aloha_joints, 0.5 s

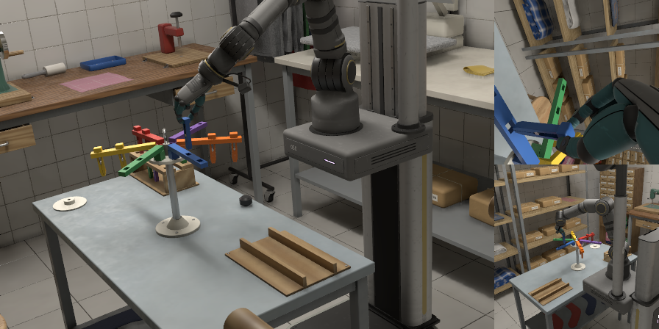R joints -27 12 -10 103 -51 45 36, 532 33 330, 1 -54 -84, 100 3 0, 5, tips 13 26 104, 14 50 105, 6 38 53. Torso joints 580. Base. Camera 1199 1418 775, -48 -81 -35, -84 54 -9
[-0.478, 0.201, -0.182, 1.791, -0.886, 0.785, 0.621, 0.06, 0.013, 0.026, 0.104, 0.014, 0.050, 0.105, 0.006, 0.038, 0.053, 0.580, 0.000, 0.000, 0.000]

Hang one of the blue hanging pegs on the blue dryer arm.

[-0.481, 0.210, -0.183, 1.802, -0.900, 0.774, 0.643, 0.00, 0.014, 0.036, 0.101, 0.015, 0.041, 0.101, 0.006, 0.038, 0.053, 0.580, 0.000, 0.000, 0.000]
